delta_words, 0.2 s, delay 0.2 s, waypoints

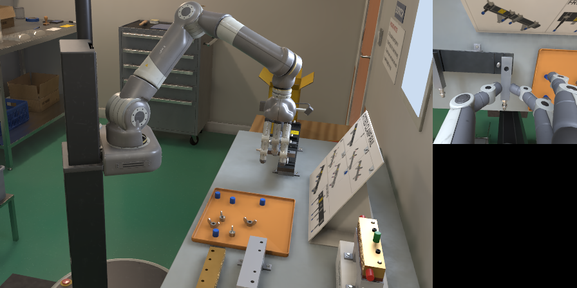R 227 596 1432, 0 100 -1, -21 -1 -98, 13, tips 0 -18 175, 30 95 177, 0 19 177, -30 95 176. Base. Camera 730, 2 38 92, 100 -5 0

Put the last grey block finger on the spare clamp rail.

R right 2 down 8 away 18 tipnear 1 cw 1 close 13t500522489i500500500m500463481r500500500 B501500500
